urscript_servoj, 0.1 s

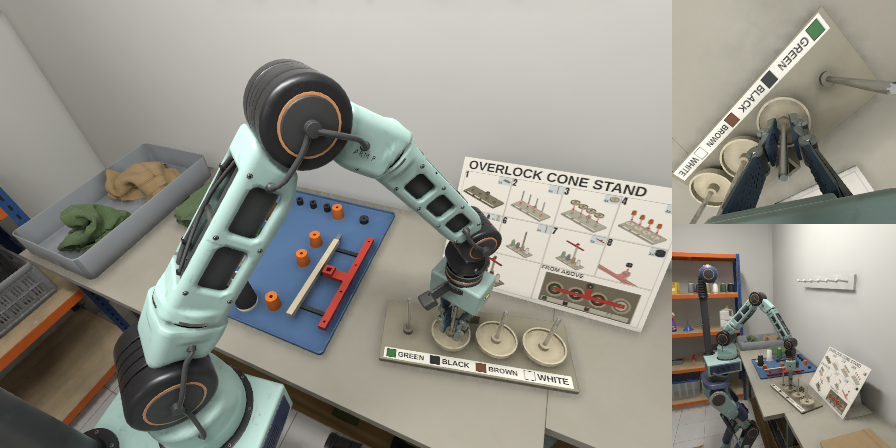R joints 40 37 -11 107 12 37 -32, 343 -358 52, 0 0 -100, 44 90 0, 19. Torso joints 352. Base. Camera -94 -318 757, 67 29 -68, 29 -95 -11
servoj([0.6993, 0.6513, -0.1972, 1.8708, 0.2066, 0.6413, -0.5645])
rq_move(220)
set_torso([0.352])
set_base([0.000, 0.000, 0.0000])

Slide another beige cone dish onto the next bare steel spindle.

servoj([0.6998, 0.6530, -0.1966, 1.8709, 0.2072, 0.6395, -0.5651])
rq_move(198)
